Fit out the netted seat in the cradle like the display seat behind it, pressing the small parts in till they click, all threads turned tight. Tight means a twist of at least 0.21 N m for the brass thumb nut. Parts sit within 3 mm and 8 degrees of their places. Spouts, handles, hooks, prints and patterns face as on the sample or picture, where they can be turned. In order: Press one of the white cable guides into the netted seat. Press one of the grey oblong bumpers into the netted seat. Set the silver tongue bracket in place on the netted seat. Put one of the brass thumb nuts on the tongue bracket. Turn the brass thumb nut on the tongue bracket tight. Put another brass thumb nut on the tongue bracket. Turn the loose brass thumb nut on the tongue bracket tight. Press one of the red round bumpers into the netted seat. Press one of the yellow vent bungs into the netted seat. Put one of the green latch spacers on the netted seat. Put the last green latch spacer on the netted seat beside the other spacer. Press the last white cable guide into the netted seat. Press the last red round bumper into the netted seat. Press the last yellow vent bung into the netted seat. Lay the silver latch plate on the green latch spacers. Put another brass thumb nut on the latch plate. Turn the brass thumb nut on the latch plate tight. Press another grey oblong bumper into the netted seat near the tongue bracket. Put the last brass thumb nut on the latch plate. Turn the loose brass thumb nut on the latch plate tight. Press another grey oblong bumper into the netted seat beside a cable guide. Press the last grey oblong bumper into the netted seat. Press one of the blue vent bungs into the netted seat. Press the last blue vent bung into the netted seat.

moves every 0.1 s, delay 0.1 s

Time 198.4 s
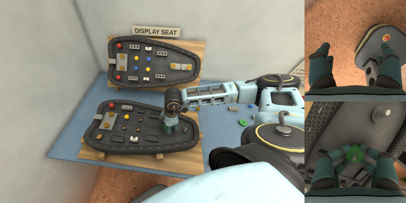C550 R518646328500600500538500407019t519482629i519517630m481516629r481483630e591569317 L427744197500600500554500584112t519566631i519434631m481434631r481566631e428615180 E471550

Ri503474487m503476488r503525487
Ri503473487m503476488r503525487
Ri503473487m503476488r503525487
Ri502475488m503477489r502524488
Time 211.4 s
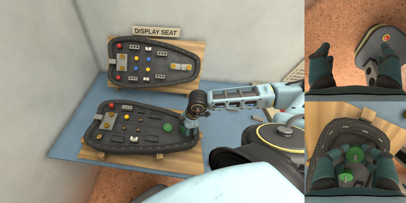C550 R541646326500600500521500402024t520480630i519520630m481520630r481479631e606558302 L427744197500600500554500584112t519566631i519434631m481434631r481566631e428615180 E471550

Rt499495501i500505501m500505501r500495500
R500498499
R500492499
R501484500t500496500i500503500m500504500r500496500
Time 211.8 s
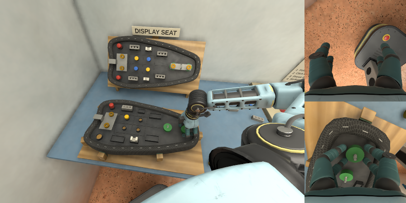C550 R541646326500600500521500402039t519473631i519528631m481527631r481473631e606558302 L427744197500600500554500584112t519566631i519434631m481434631r481566631e428615180 E471550

R509474502500501500500t500496500
R521469506500503500500i500503500
R542475512500506500500e518481463
R559486517500509500500e519480456
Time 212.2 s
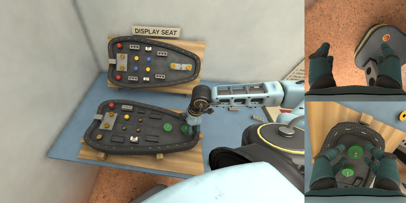C550 R545637327500600500519500402045t519469631i519530631m481531631r481469631e610553295 L427744197500600500554500584112t519566631i519434631m481434631r481566631e428615180 E471550

R573497518500511500500e516482454
R580504517500513500500
R583508514500513500500
R584511511500513499500
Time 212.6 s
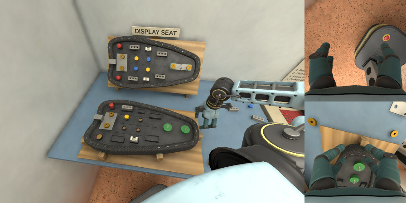C550 R568637333499600500506500400046t519469631i519530631m481531631r481469631e614547281 L427745197500600500554500584112t519566631i519434631m481434631r481566631e428615180 E471550

R584512505500513499500e504491473
R585512500500514499500e503494476
R585512493500514499500e502496478
R584512488500514499500e502499480
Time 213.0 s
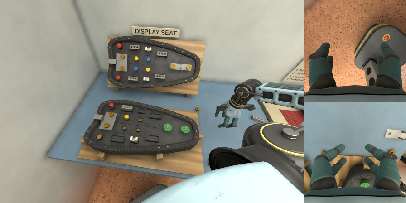C550 R592640335499600500493499400046t519469631i519530631m481531631r481469631e615545274 L427745197500600500554500584112t519566631i519434631m481434631r481566631e428615180 E471550

R583512483500513499500
R581512480501513499500
R575511480501512498500
R565512481500511498500
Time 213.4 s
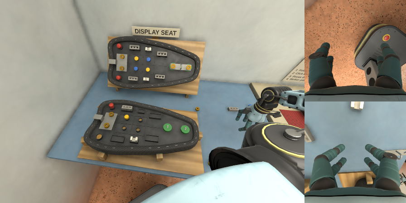C550 R622645330499600500476500403046t519469631i519530631m481531631r481469631e615546268 L427745197500600500554500584112t519566631i519434631m481434631r481566631e428615181 E471550

R547517486
R528523491500504499500e501514508
R513523496500502499500e501514510
R504519499
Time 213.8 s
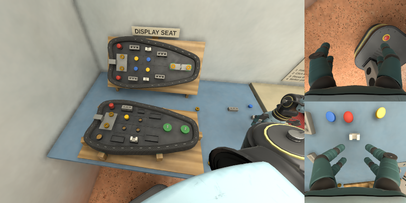C550 R637651325499600500469500405046t519469631i519530631m481531631r481469631e616549270 L426745197500600500554500584112t519566631i519434631m481434631r481566631e428615181 E471550

R500511500
hold
hold
hold
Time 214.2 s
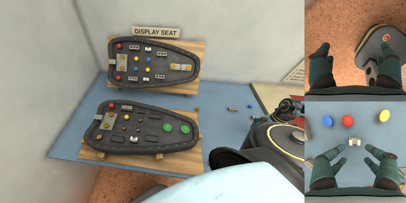C550 R638655325500600500468500405046t519469631i519530631m481531631r481469631e616551271 L426745197500600500554500584112t519566631i519434631m481434631r481566631e428615181 E471550

hold
hold
R498499500
hold
R498499500
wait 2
R498503500
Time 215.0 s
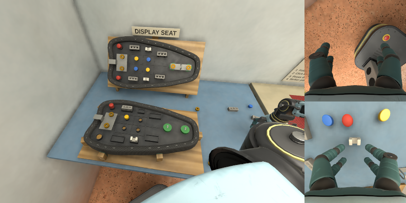C550 R638655325500600500468500405046t519469631i519530631m481531631r481469631e616551271 L427745197500600500554500584112t519566631i519434631m481434631r481566631e428615181 E471550

R498508501500501500500
R498513501
R499516501
R499518501
